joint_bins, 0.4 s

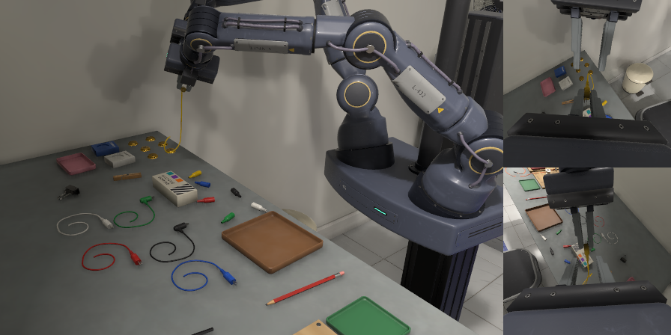R joints 39 12 22 81 21 68 77, 515 -318 287, 44 55 -71, 89 -35 29, 34. L joints -39 63 -10 37 35 70 89, 541 -266 264, -6 -74 -67, -89 34 -29, 11. Torso joints 448. Camera 907 757 553, -43 -80 -42, -88 47 2

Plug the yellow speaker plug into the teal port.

122 134 129 133 124 117 129 79 128 128 128 128 128 128 128 0 128
